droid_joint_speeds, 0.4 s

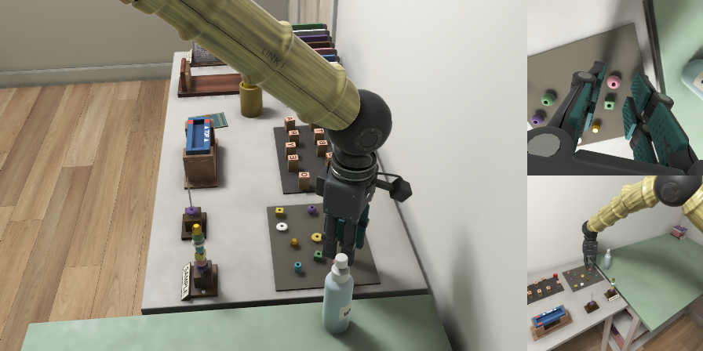R joints 122 6 -24 79 23 -48 40, 837 -495 60, -1 1 -100, -96 -26 1, 31. Torso joints 621. Base. Camera 331 -836 691, 54 56 -63, 70 -71 -2

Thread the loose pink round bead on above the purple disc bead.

[-0.03, 0.02, 0.00, -0.04, 0.00, -0.01, -0.01, 0.73, 0.001, 0.000, 0.000, 0.000]
